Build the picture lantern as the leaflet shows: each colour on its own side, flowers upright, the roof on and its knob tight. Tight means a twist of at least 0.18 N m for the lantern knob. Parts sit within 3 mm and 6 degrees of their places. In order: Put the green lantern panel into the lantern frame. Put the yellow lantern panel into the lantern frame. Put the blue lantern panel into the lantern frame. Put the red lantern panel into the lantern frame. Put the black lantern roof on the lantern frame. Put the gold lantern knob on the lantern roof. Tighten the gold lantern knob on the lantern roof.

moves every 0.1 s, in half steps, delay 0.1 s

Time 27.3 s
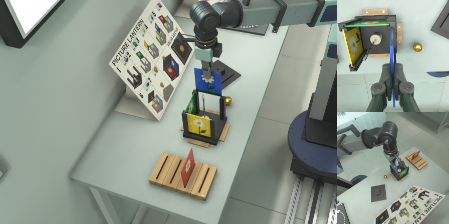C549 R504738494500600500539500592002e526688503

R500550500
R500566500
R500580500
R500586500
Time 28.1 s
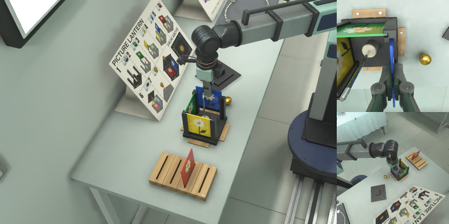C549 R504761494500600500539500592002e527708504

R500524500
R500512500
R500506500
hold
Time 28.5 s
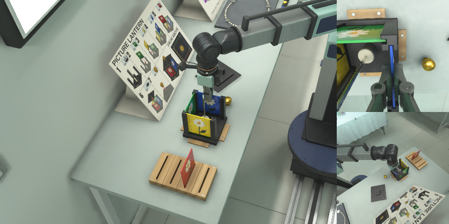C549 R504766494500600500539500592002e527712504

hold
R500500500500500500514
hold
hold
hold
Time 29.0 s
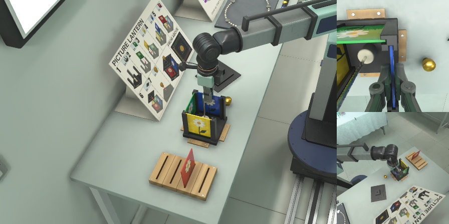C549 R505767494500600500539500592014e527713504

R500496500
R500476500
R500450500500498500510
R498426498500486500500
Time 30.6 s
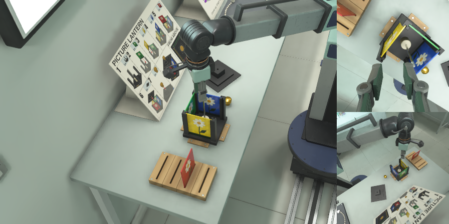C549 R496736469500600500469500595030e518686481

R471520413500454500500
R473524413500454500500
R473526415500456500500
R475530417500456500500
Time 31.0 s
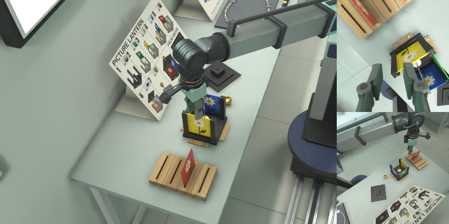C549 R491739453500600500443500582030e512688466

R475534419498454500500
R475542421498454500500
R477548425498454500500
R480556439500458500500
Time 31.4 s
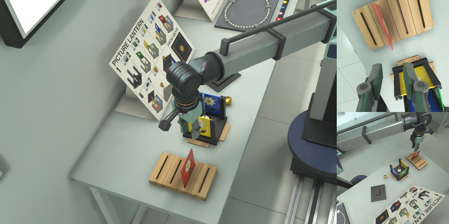C549 R487745438500600500422500563030e507693452

R486560453500462500500
R493550474500472500500
R496538488500482502500
R498520498
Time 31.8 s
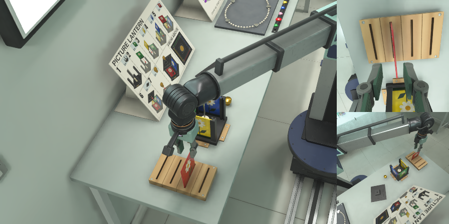C549 R484755429501600500410500543030e503702444

R500508500
hold
hold
R500516500
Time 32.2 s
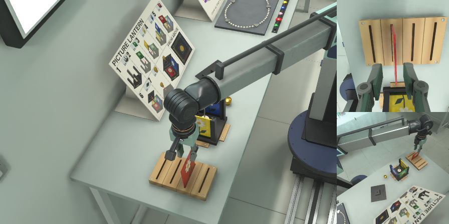C549 R484758429500600500408500539030e504704443

R500532500
R500550500
R500554500500500498488
R500546500
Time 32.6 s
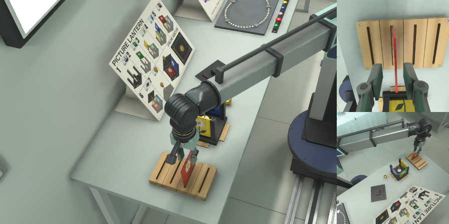C549 R484764429500600500408500539030e504708443

R498532500
hold
R500506500
hold
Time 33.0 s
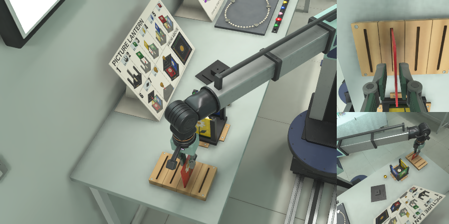C549 R483769429500600500408500539018e503714443

R500500500500500500482
R500500500
hold
hold
hold
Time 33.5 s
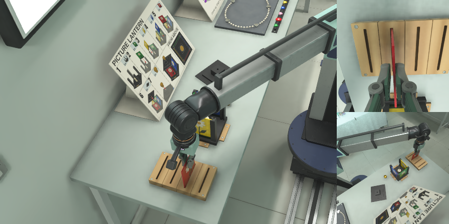C549 R484769429500600500408500539002e503714443

hold
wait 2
R500478500
R500454500
R502424502
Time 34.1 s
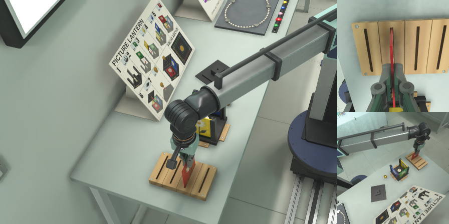C549 R484768429500600500408500539002e503714443

R506406508
R513394524
R523394543
R536404563
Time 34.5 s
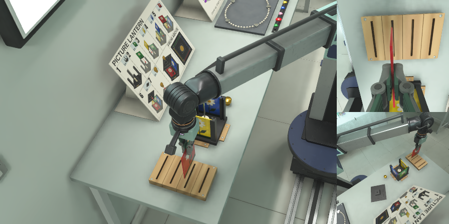C549 R485751431500600500408500539002e504700445

R545418578
R553436590
R557448598500500500500
R559458602
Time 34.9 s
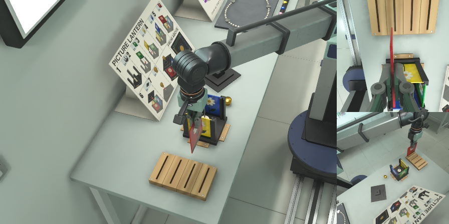C549 R493736445500600500408500539002e512687457

R560466604
R560474606
R560484606
R553502594
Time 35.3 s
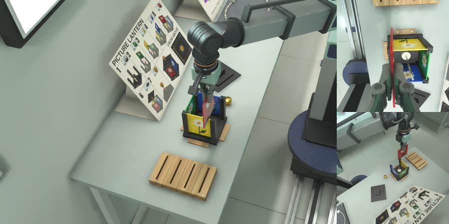C549 R504731464500600500408500539002e523681475

R543520578
R526532547
R513532522
hold
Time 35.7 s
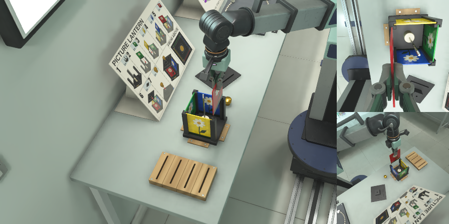C549 R511734477500600500408500539002e532684488

R500508500
hold
hold
R500506498
R500510498
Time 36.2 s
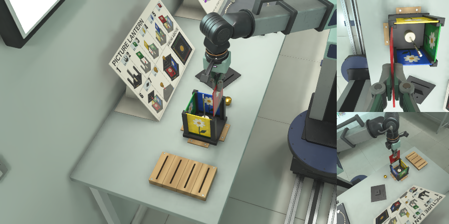C549 R511736477500600500408500539002e532686488

R500514498
R498518500
R500524500
R500532500
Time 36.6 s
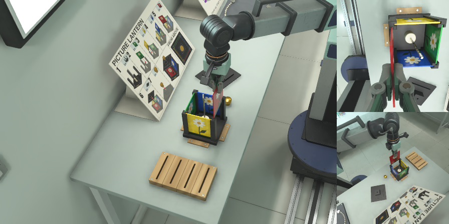C549 R511738477500600500408500539002e532688488

R500550500
R500568500
R500582500
R500584500
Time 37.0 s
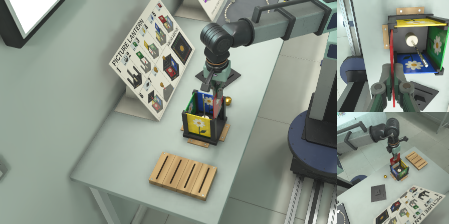C549 R511746477500600500408500539002e532695488

R500580500
R500572500
R500556500
R500540500
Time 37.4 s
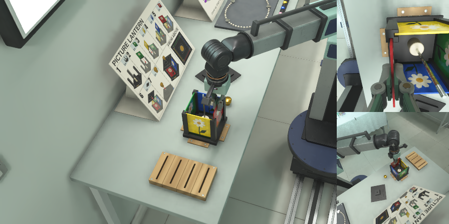C549 R511761477500600500408500539002e533708489

R500524500
R500514500
hold
hold
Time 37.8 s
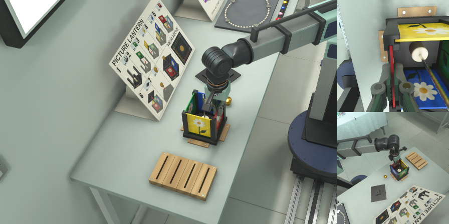C549 R511767477500600500408500539002e533713489

hold
R500500500500500500514
hold
hold
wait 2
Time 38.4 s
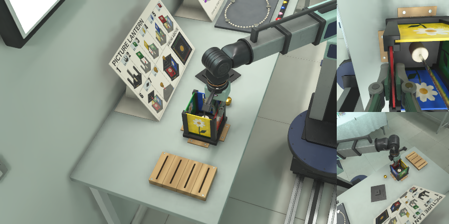C549 R511767477500600500408500539016e533713489

hold
R500488500
R500466500
R500434502500500500540
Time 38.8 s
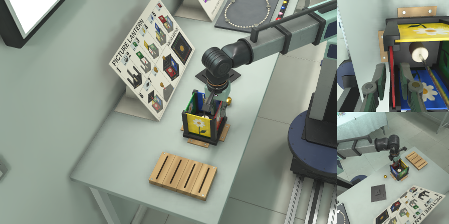C549 R511766477500600500408500539020e533712489

R500402506500502500540
R501384516500506500540
R503382532500512500540
R504400558500516500524
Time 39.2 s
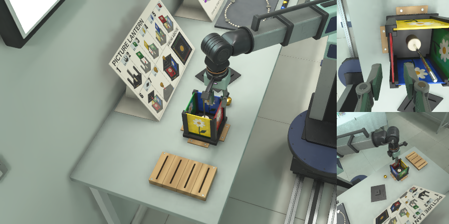C549 R511751478500600500409500541043e533699489

R507430588500518500500
R508468612500518500500
R508506620500518500500
R508532620500518500500
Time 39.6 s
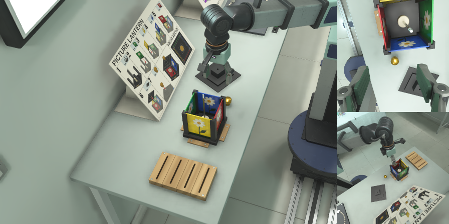C549 R512737491500600500413500550067e534687501

R508550616500518500500
R508558614502518500500
R508562612502518500500
R506566610502518500500
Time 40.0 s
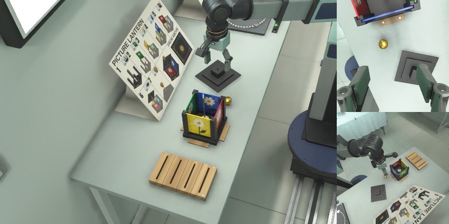C549 R514744513500600499419500559067e537694520

R506568608500518500500
R506574604500518500500
R507578600502518500500
R507584588502516500500
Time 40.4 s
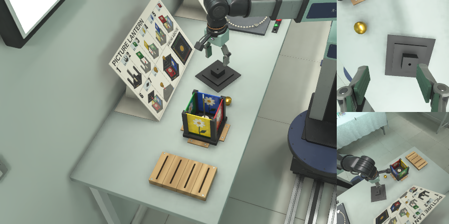C549 R515757532500600499426501568067e539705537

R506586570502516500500
R502578548500512500500
R501560526500508500500
R500536510500504500500
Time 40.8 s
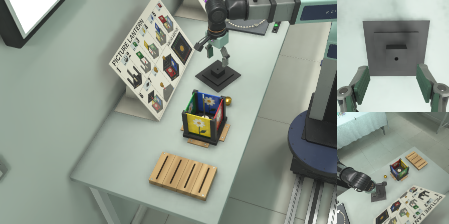C549 R516772546500600500433501575067e541718548

R500518502
hold
hold
hold
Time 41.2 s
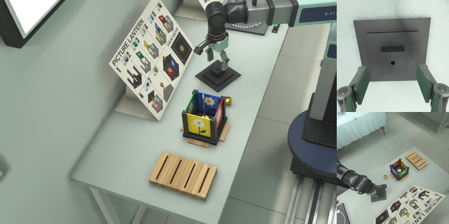C549 R516777547500600499435501576067e541722549

R500514500
R500532500
R500550500
R500554500500500500488
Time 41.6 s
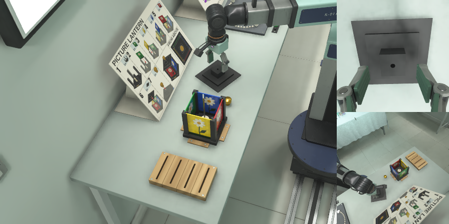C549 R516780547500600500435501576067e541723549

R500544500
R500532500
hold
hold
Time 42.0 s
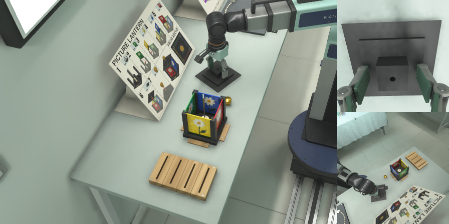C549 R516788547500600500435501576067e541730549

hold
R502500500500500500467
hold
hold
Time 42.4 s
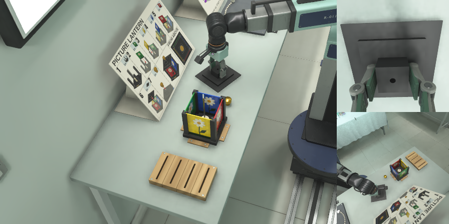C549 R516788547500600500435501576040e541731549

hold
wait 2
R500476500
R498450498500496500500
R496414492500490500500
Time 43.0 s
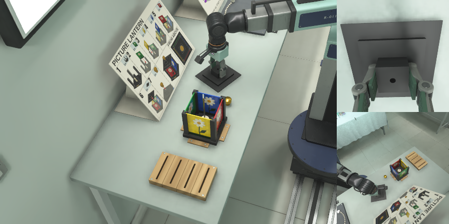C549 R516787547500600500435501576039e541730549

R495392482500486500500
R491382466500484500500
R488384450500482500500
R484394433500482500500
